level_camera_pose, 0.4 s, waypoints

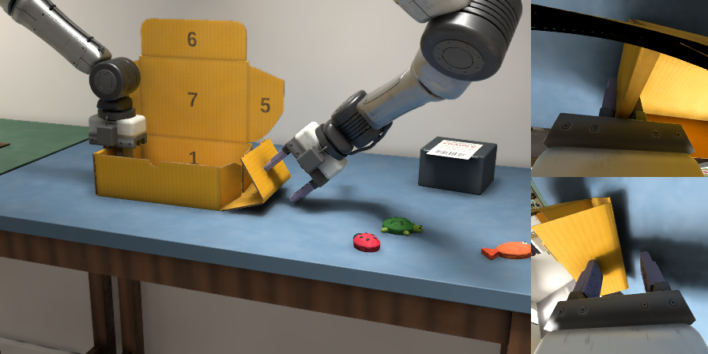R 36 368 1167, -70 67 24, 64 74 -22, 60. L -278 382 1274, -1 100 0, 95 1 -33, 12. Base. Camera 413, 0 30 95, 100 0 0
R509592542430567524564574478060 L431596568499600500595501467012 B500500500

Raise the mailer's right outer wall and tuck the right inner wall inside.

R498585545429566524563575478060 L431596568500600500594500467010
